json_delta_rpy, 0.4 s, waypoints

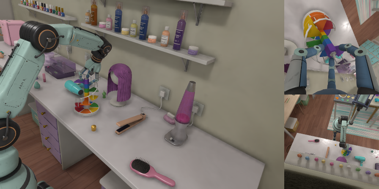R 492 105 220, -9 41 -91, -16 89 42, 45, tips 0 -30 146, 26 15 146, -26 15 147. Base. Camera -224 -682 693, 78 43 -46, 53 -84 12

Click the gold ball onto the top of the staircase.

{"arm": {"position": {"x": -0.1, "y": -17.6, "z": 24.6}, "rotation": {"roll": 3.4, "pitch": 0.7, "yaw": -2.0}, "grip": 0.32, "thumb": {"thumb_x": 0.0, "thumb_y": -0.1, "thumb_z": 0.0}, "index": {"index_x": 0.2, "index_y": 0.0, "index_z": -0.1}, "middle": {"middle_x": 0.3, "middle_y": -0.1, "middle_z": 0.0}}, "base": {"forward": 0.0, "left": 0.1, "turn_left": 0.0}}
